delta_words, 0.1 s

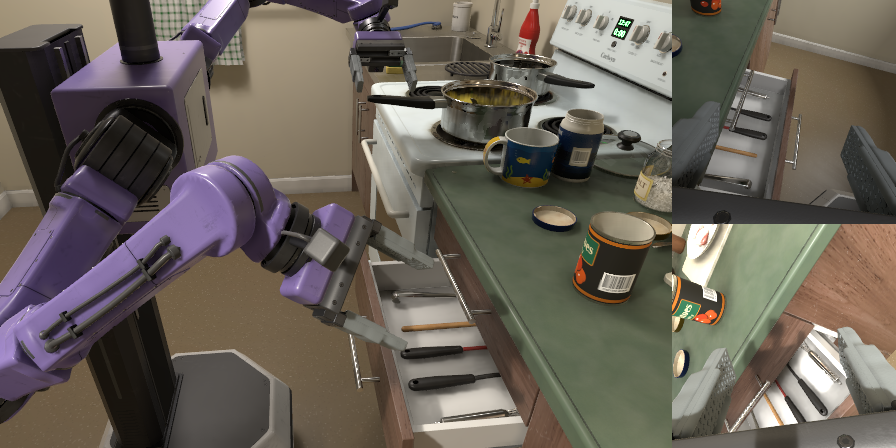R 70 333 389, 83 56 3, -37 58 -73, 79. L 96 260 941, 12 46 -88, -99 -3 -15, 94. Camera 1343, 0 52 85, 100 0 0

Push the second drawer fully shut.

R left 10 down 76 near 12 tipaway 8 cw 7 tipleft 2 close 5 L right 0
